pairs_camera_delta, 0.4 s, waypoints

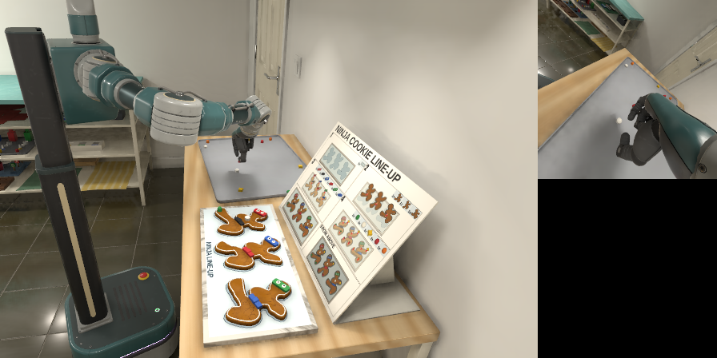R -99 -65 1166, -6 89 46, -33 -45 83, 14, tips 17 26 106, 17 67 108, 6 43 74, -10 40 66, -21 39 59. Base. Camera 554, 5 -88 -46

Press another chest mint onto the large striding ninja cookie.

position x=-7 y=+17 z=+44 rotation rx=+0.1 ry=+0.2 rz=+0.1 grip=+1 thumb thumb_x=+0 thumb_y=+0 thumb_z=+0 index index_x=+0 index_y=+0 index_z=+0 middle middle_x=+0 middle_y=+0 middle_z=+0 ring ring_x=+0 ring_y=+0 ring_z=+0 little little_x=+0 little_y=+0 little_z=+0 | base forward=+0 left=+0 turn_left=+0.0
